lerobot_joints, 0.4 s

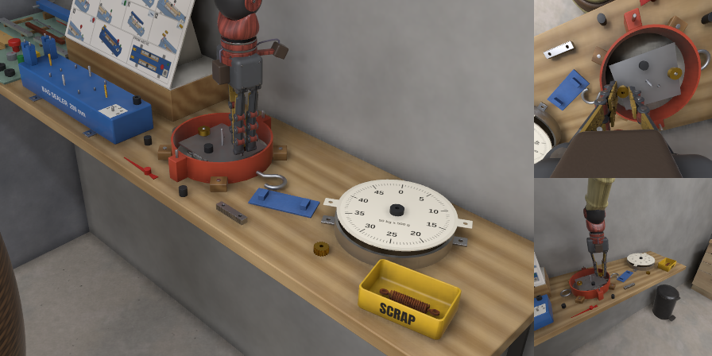R joints 13 35 31 73 0 41 -166, 668 -142 65, -1 0 -100, 45 89 0, 22. Torso joints 313. Camera -236 -845 723, 68 48 -55, 58 -82 0
{"j1.pos": 12.7, "j2.pos": 34.6, "j3.pos": 31.3, "j4.pos": 73.3, "j5.pos": 0.2, "j6.pos": 41.0, "j7.pos": -166.2, "grip.pos": 17, "t1.pos": 312.6}

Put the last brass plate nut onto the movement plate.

{"j1.pos": 12.7, "j2.pos": 35.3, "j3.pos": 31.5, "j4.pos": 73.0, "j5.pos": 0.2, "j6.pos": 40.3, "j7.pos": -166.2, "grip.pos": 13, "t1.pos": 312.6}
